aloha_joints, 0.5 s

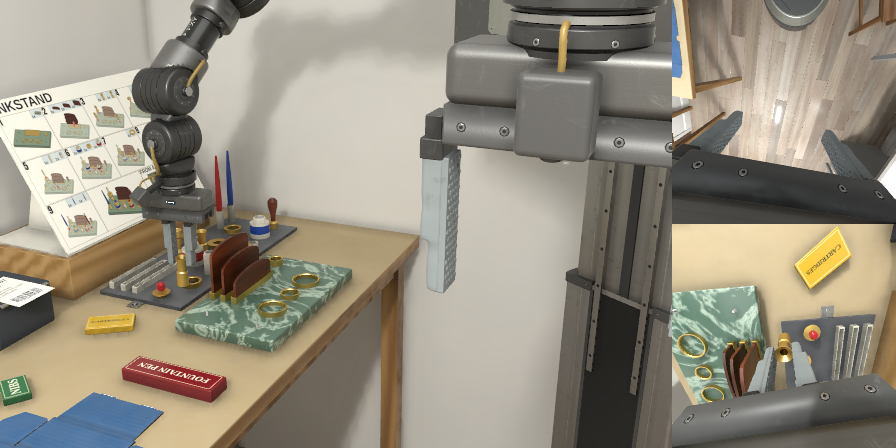R joints 76 65 -121 87 -46 -4 -108, 407 -541 895, 0 -1 -100, 65 -76 1, 23. L joints 121 40 -127 85 -76 25 161, 569 395 1233, 0 0 -100, -50 87 0, 110. Torso joints 922. Base. Camera 858 633 1398, -52 -79 -34, -83 55 -1
[2.111, 0.690, -2.210, 1.488, -1.326, 0.431, 2.809, 1.00, 1.321, 1.127, -2.116, 1.519, -0.795, -0.078, -1.880, 0.21, 0.922, 0.000, 0.000, 0.000]

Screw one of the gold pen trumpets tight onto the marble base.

[2.115, 0.691, -2.210, 1.492, -1.329, 0.432, 2.810, 1.00, 1.366, 0.983, -2.141, 1.834, -0.869, -0.289, -1.812, 0.12, 0.920, 0.000, 0.000, 0.000]
